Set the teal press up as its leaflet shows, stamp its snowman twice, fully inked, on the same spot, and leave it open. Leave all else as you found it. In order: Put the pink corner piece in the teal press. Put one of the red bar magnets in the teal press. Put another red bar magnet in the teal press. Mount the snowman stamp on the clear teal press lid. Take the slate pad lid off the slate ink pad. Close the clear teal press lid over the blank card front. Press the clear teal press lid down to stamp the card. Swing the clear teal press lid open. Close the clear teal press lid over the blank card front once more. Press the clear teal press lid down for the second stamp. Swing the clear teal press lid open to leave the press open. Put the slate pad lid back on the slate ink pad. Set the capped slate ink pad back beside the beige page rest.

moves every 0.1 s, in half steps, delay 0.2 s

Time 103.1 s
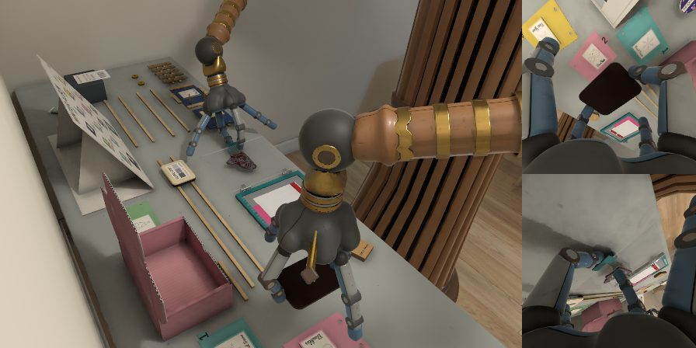C537 R488678518528585455546447429034t500473679i646500658m500527679r354500657e510567631 L526644367500600500416500446100t500559678i616500677m500440679r384500677e625541353

R511428488503500501500e477456505
R516420478508500504500
R523414466515500508500
R530414455521498512500
R537416444521498514500t500502499
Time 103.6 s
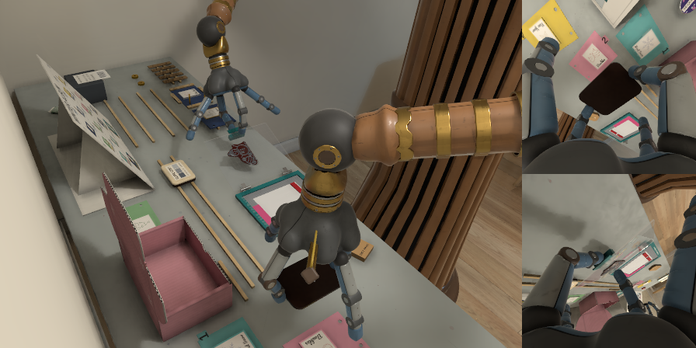C537 R490661515527587458547450427034t500473679i646500658m500527679r354500657e505557634 L527644367500600500416500446100t500559678i616500677m500440679r384500677e625541353

R544422434521500514500
R550432426523500514500t500502500 Lt500479495m499531491
R553442422523500514500t500501500
R554456420523500514500e437500360
R553468422523498514500e448506347
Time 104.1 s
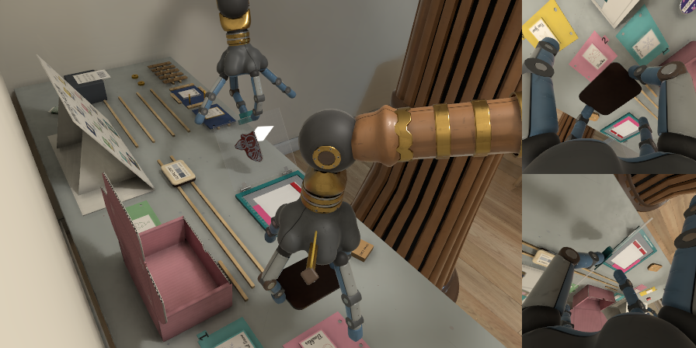C537 R500640500515596477552472419033t500474678i646500658m500527679r354500657e487543617 L526644367500600500416500446100t500559678i616500677m500440679r384500677e625541353

R547482431524498516500
R540492441526500517500 L503498501
R538498446527500519500t500499500
R538502448529500518500
R538508448529500518500
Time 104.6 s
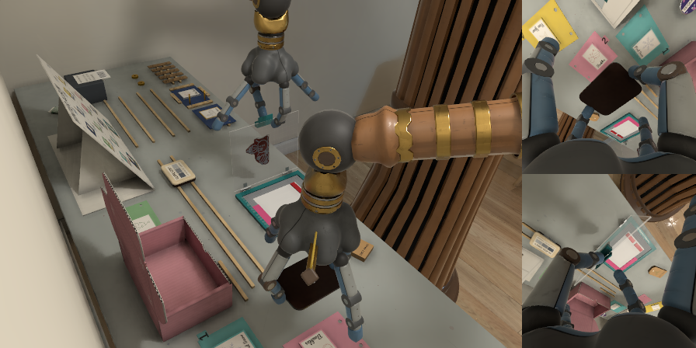C537 R512632481500600500554499416033t500474679i646500658m500527679r354500657e474542576 L526644367500600500416500446100t500559679i616500677m499440679r384500677e625541353

R536514449529498520500e524498335
R537522444529498520500e539504337
R545534436526500517500e556520344
R549552430523500514500e570532356
R546566433519500515500
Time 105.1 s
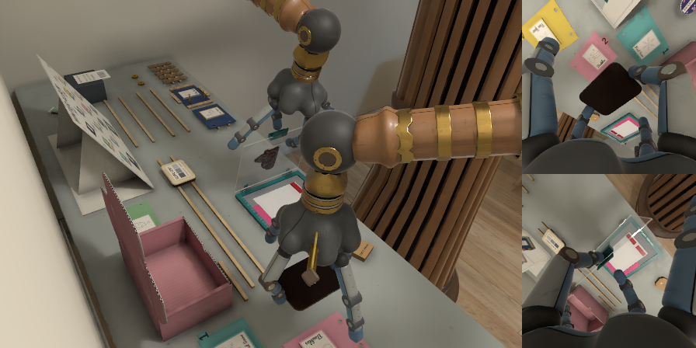C537 R521635466483595527551532420034t500473679i646500658m500527679r354500657e478542531 L527644367500600500416500446100t500559679i616500677m499440679r384500677e625541353

R542574441515500514500 Lm501531491
R535580451509498510500
R526584462506498505500e567544441
R519584473m500499500e555540462
R511578482e543538478
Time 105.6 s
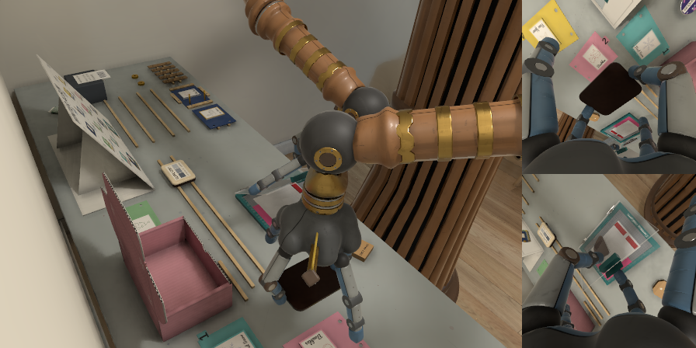C537 R533653449472585545546553428035t500473679i646500658m500527679r354500657e500554498 L527644366500600500416500446100t500559679i616500677m500440679r384500677e625541353

R507568489
R505556494
R503542497m500498499
R503530497
R503518497
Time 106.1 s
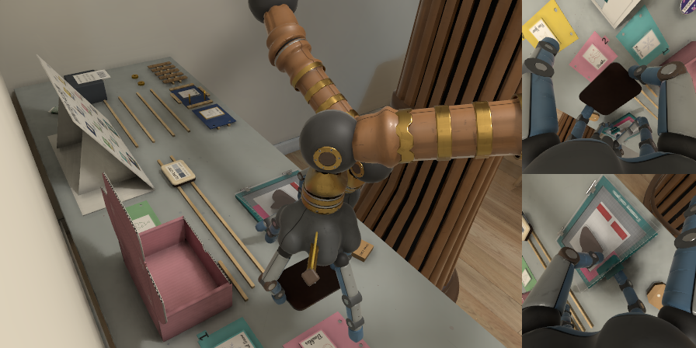C537 R537672443471584546546554429035t500473679i646500658m500528679r354500657e512564491 L527644367500600500416500446100t500559679i616500677m500440679r384500677e625541353

R503510497m500498499
R505502494
R505498494
R505496494
R505488496m500501500
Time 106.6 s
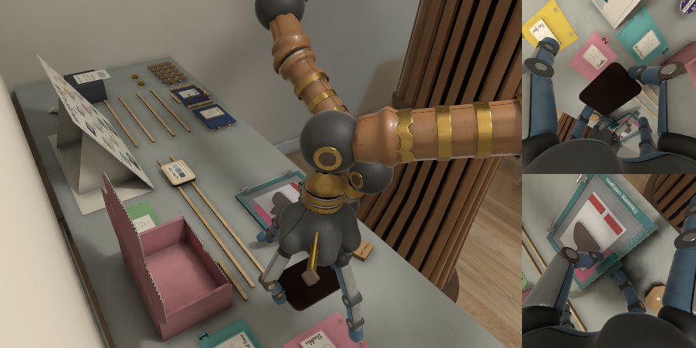C537 R537679442471584545546554429033t500473679i646500658m500526678r354500657e516567490 L527644367500600500416500446100t500559679i616500677m500440679r384500677e625541353

R503470501498500501500
R491462511492500496500t500504500m500497500e463474516
R474470525482500489500t500510500m500491500
R460482538474500483500t500501499m500498499r500500501e408476588
R456492545470500478500t500504498i498500502m500493497r502500502e405476605
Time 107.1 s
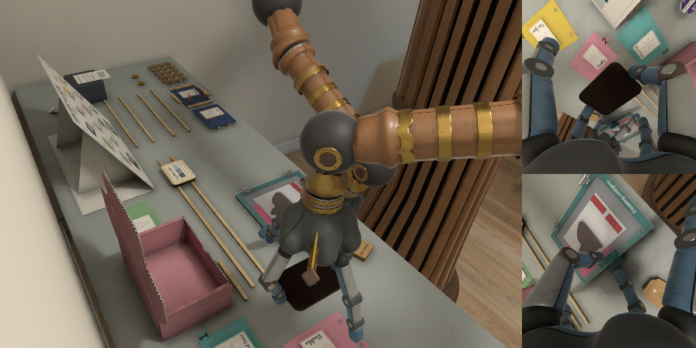C537 R538674441472586543546551428032t500474679i646500658m500526678r354500657e512564491 L527644367500600500416500446100t500559679i616500677m500440679r384500677e625541353

R454496548468500479500t500503500i500500499m500497500r500500501e414484619
R456498545468500479500t500502501m500498501e426492630
R457500543470502478500t500502501m500499502
R461506537473502481500t500499500i503500497m500501500
R470516532476500484500t500504499i503500497m500495498r499500499
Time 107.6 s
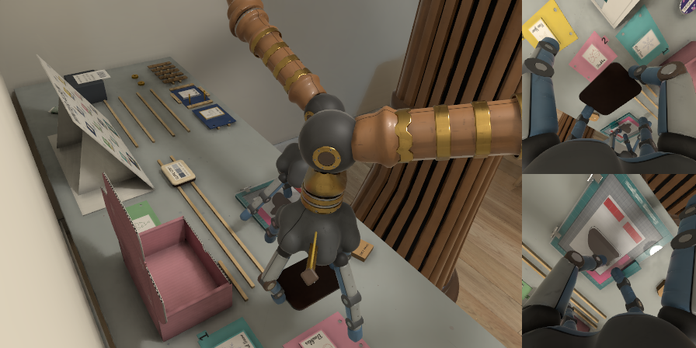C537 R526672451489598516553520418018t500481678i643500661m500519678r357500660e488558521 L526644367500600500416500446100t500559679i616500677m500440679r384500677e625541353

R483524520487500492500t500502500i505500496m500498500r498500498
R496530508t500501499m500498499
R500526500t500503498i502500498m500494497r501500500
R500520500500500500500t500500501i503500497m499500500r497500498
R501518502t500502500i501500499m500497499r498500498
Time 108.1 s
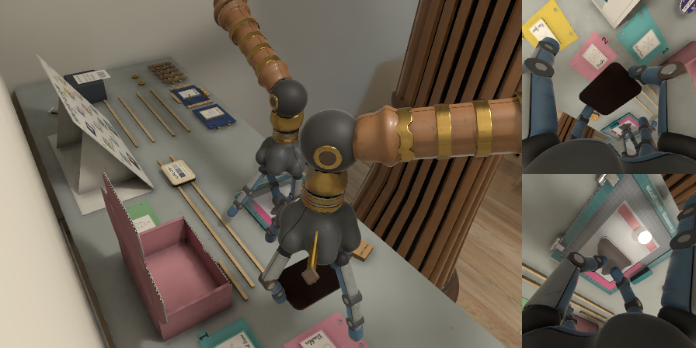C537 R520677456500600500554500416013t500483678i643500661m500516678r357500660e482562542 L527644367500600500416500446100t500559679i616500677m500440679r384500677e625541353

R503522503t500502499i499500501m500495497r501500500
R503522503t500503499i495500504m500493497r506500505
Ri493500506r507500506
Ri492500506r505500504
Ri494500505r505500503
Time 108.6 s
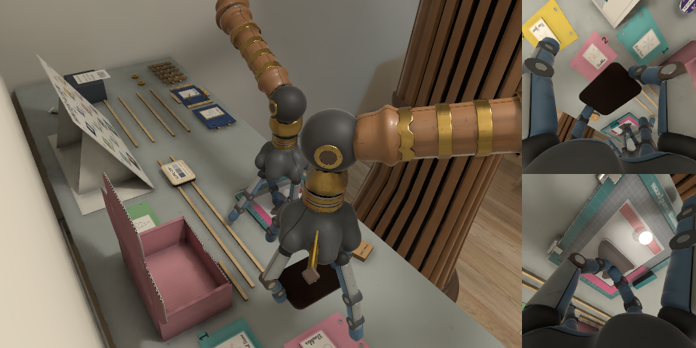C537 R520680456499600500554501416000t500492673i639500664m500508673r363500665e483564542 L527644367500600500416500446100t500559679i616500677m500440679r384500677e625541353

Ri496500503
Ri498500501r502500501
Ri498500501
Rr496500497
R504514501t500498502i499500501m500499500r497500498
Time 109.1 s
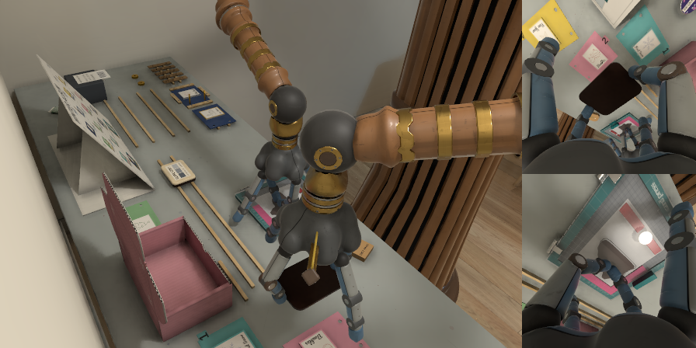C537 R520680456499600501554501416000t500492673i630500670m500508673r375500673e483564542 L527644367500600500416500446100t500559679i616500677m500440679r384500677e625541353

R504500501t500494503i504500497m500504501r491500494
R504484501t500486505i511500492m500513504r482500487e495488497
R506464500500500500500t500483505i512500490m500518505r484500489
R513452494506500505500i513500490
R528466476518500511500r495500496
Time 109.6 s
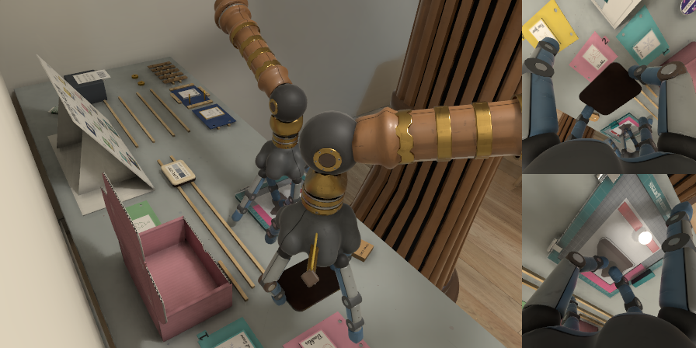C537 R520678456500600500554501416013t500482677i632500669m500515676r367500668e483563542 L527644366500600500416500446100t500559679i616500677m500440679r384500677e625541353

R544486461529500518500i506500495r493500494e544508375
R552496452532500521500i505500496
R552498452532500521500i504500496
R551498455532500521500r498500498
R549498457531500519500i503500497
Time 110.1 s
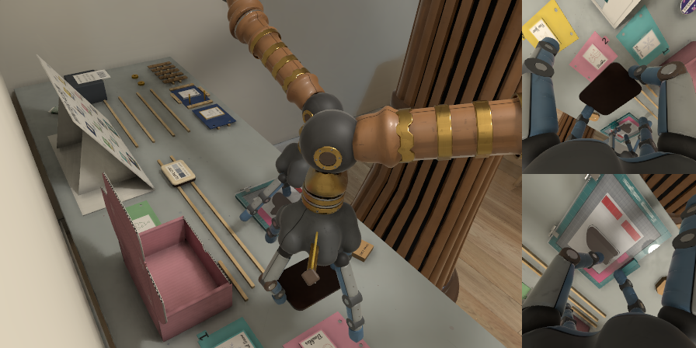C537 R528672449488598518553522418033t500474679i643500660m500526679r356500659e490561520 L527644367500600500416500446100t500559679i616500677m500440679r384500677e625541353

R543498463526498517500
R535500472519498515500i505500496r498500498
R519512488512500511500r497500497e558506450
R502526506i502500498e528510481
R493530513
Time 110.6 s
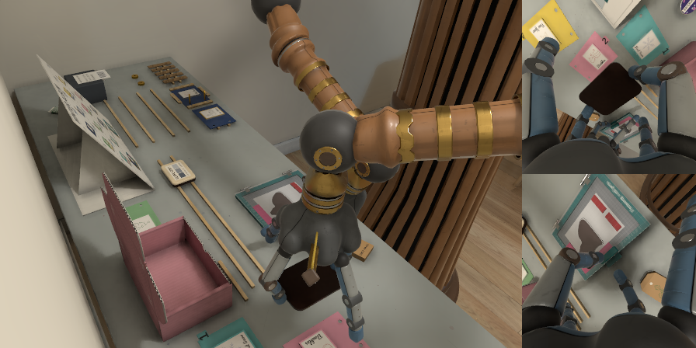C537 R540672438472585544546552428033t500474679i645500658m500527679r356500660e513563490 L527644367500600500416500446100t500559679i616500677m500440679r384500677e625541353

R492528515
R492518515
R493510517
R494502514
R493498513
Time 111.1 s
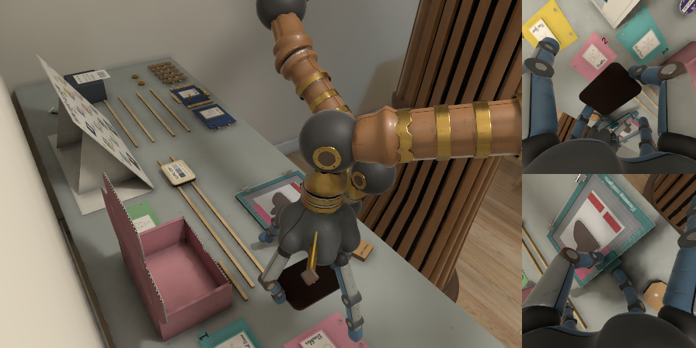C537 R538678441471585545546553429033t500474679i646500657m500527679r357500660e516566489 L527644367500600500416500446100t500559679i616500677m500440679r384500677e625541353

R495488510
R498478507
R498460507
R497444509m499495498e478470503
R492430515499500498500m500494498e464460511
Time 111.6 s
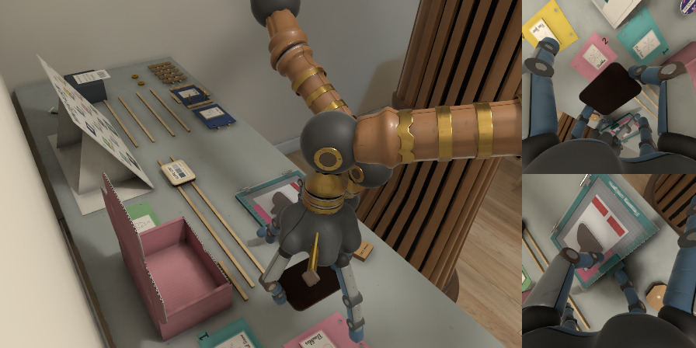C537 R537676442471585544546553429037t500474679i646500657m500530680r357500660e513566491 L527644366500600500416500446100t500559679i616500677m500440679r384500677e625541353

R486422523497500497500m500493497e450456526
R479418534489502493500m500493497
R474420544484500488500m499493497
R467422554481500487500m499494498e421476602
R462422565481502485500
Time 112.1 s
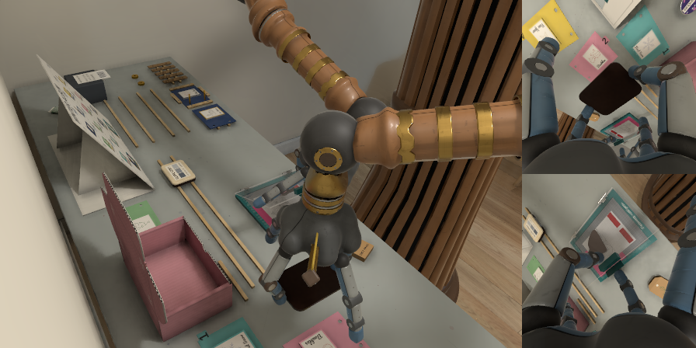C537 R534656447475589538548545425034t500474679i646500657m500527679r357500660e500555499 L527644366500600500416500446100t500559679i616500677m500440679r384500677e625541353

R456426573481502485500
R453436578481500485500m500499500
R451450578481500485500e450474648
R452464580481502485500m501501500e464476652
R453472578481502485500m501501500
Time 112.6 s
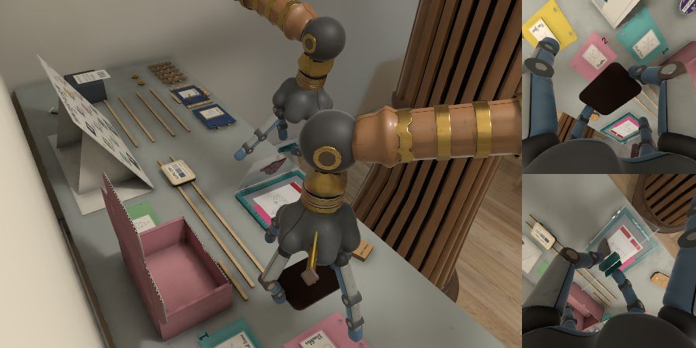C537 R523637465487597518553522418030t500474679i646500657m499524678r357500660e479547534 L527644367500600500416500446100t500559679i616500677m500440679r384500677e625541353

R458484568478500484500m501501501
R464494559474500483500m500502501
R466500557471500482500
R466504557471500482500
R468510558471500482500e551514648
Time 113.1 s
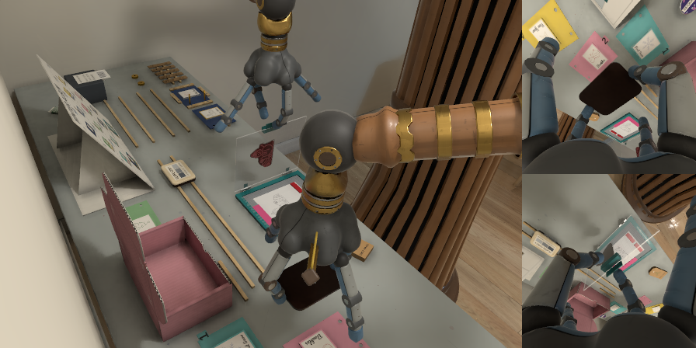C537 R511632482502600496554495416033t500474679i646500657m500526679r357500660e475545577 L527644367500600500416500446100t500559679i616500677m500440679r384500677e625541353

R467514556471500480500
R461526563471500482500
R456542573474502483500
R454556575476502484500
R455568571479500488500
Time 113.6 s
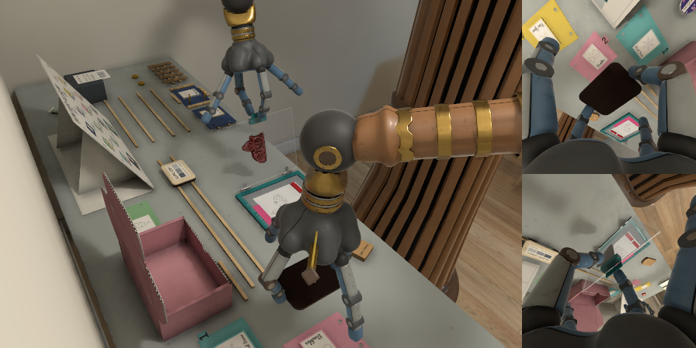C537 R502637497519593470551464422033t500474679i646500657m500526679r357500660e490550618 L527644367500600500416500446100t500559679i616500677m500440679r384500677e625541353

R462578560484500490500
R470584551489500493500
R477584539494500495500
R484580528e513534489
R491572519e505530484
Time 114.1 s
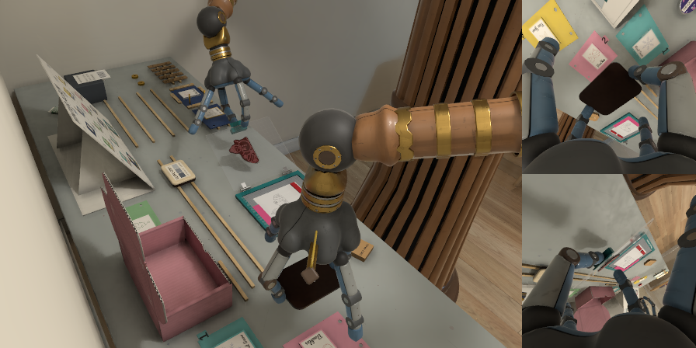C537 R491658514529585455546447429034t500473679i646500657m500526679r357500660e509561635 L526644367500600500416500446100t500559679i616500677m500440679r384500677e625541353

R495562512e503528484
R497550509e502524485
R498538507
R498526507
R498516507
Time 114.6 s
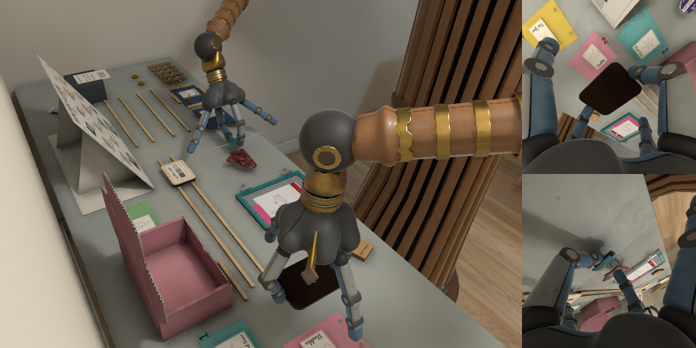C537 R488676518529584455546446429034t500473679i646500657m500526679r357500660e512569633 L526644367500600500416500446100t500559679i616500677m500440679r384500677e625541353

R498506507
R498500507
R496498508t500499500
R496496508
R498496507t500498500
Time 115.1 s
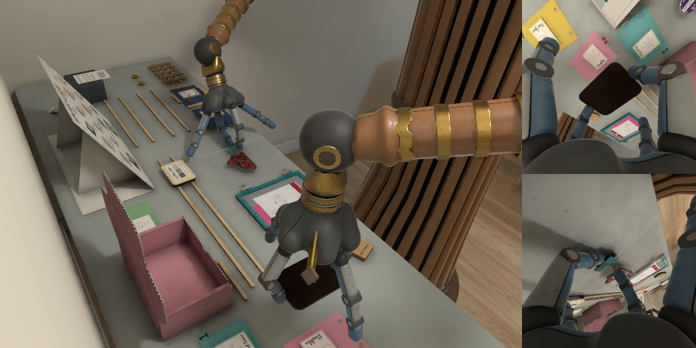C537 R487679520529585455546447429032t500475678i646500657m500526679r357500660e513571632 L527644367500600500416500446100t500559679i616500677m500440679r384500677e625541353

Rt500499500
hold
hold
R498476507 L497504524
R491454518 L489508552
R477444539 L482514581
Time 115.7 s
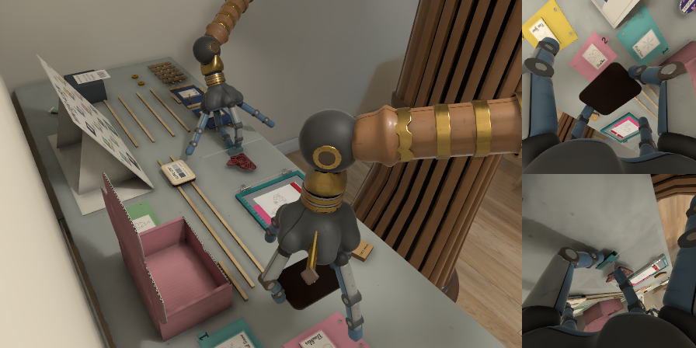C537 R487678521529585455546447429034t500473678i646500657m500526679r357500660e513571632 L526644367500600500416500446100t500559679i616500677m500440679r384500677e625541353

R464440559e502456533 L475518600e449522518
R456440568e504454532 L473520613e438522524
R458444568e507460529 L471520616e435526527
R468458552e504472520 L471522616e432532532
R481472533 L473522613e432532536
